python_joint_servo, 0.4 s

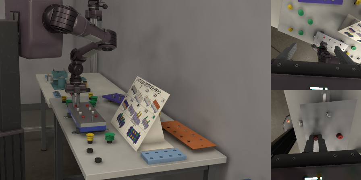R joints 71 -10 -112 78 -68 -14 108, 327 112 84, -1 0 -100, 95 -32 0, 12. L joints 146 28 -131 98 -75 45 148, 487 184 494, 0 0 -100, 0 -100 0, 110. Torso joints 926. Base. Camera -649 -1555 640, 63 74 -23, 77 -64 4
right.servo_j([1.248, -0.179, -1.962, 1.363, -1.184, -0.243, 1.887])
right.gripper.move(0.012)
left.servo_j([2.546, 0.487, -2.293, 1.710, -1.309, 0.792, 2.584])
left.gripper.move(0.110)
torso.move(0.926)
base.move(0.000, 0.000, 0.000)

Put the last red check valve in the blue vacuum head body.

right.servo_j([1.248, -0.178, -1.962, 1.364, -1.184, -0.243, 1.887])
right.gripper.move(0.024)
